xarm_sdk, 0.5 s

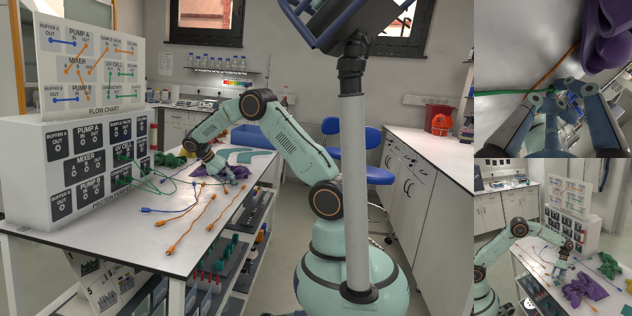R 370 -283 10, -58 -36 -73, -62 -39 68, 19, tips 0 28 102, 12 3 143, -11 3 143. Base. Camera 10 928 455, 27 -93 -25, -95 -29 8
arm.set_servo_cartesian([369.8, -282.7, 9.6, 136.8, 0.3, -57.8])
arm.set_gripper_position(112)
arm.move_thumb(0.0, 27.8, 102.3)
arm.move_index(12.3, 3.2, 143.0)
arm.move_middle(-11.2, 2.7, 142.8)
base.move(0.0, 0.0, 0.0)

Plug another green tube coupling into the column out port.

arm.set_servo_cartesian([354.7, -280.7, 39.9, 137.1, 0.6, -54.9])
arm.set_gripper_position(20)
arm.move_thumb(0.0, 27.8, 101.6)
arm.move_index(-7.6, -3.0, 131.0)
arm.move_middle(7.1, -3.8, 131.1)
